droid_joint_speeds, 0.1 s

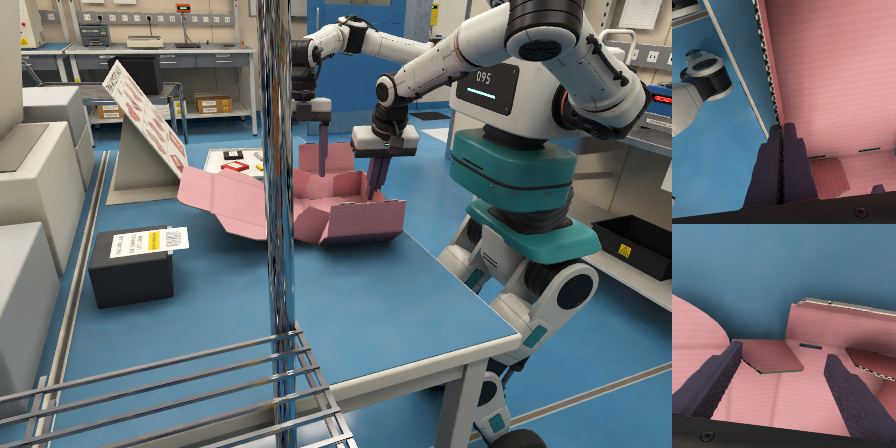R joints 105 31 -104 88 -75 79 -32, 514 -125 72, 3 11 -99, -100 8 -3, 88. L joints 120 20 -121 112 -63 44 -19, 374 -20 47, -2 -34 -94, 100 -8 1, 2. Torso joints 307. Base. Camera 745 837 431, -28 -85 -45, -95 30 3

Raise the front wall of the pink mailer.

[0.10, 0.14, 0.04, 0.41, 0.01, 0.02, 0.27, 0.32, -0.01, 0.00, 0.00, -0.01, 0.00, 0.00, -0.01, 1.00, 0.000, 0.000, 0.000, 0.00]
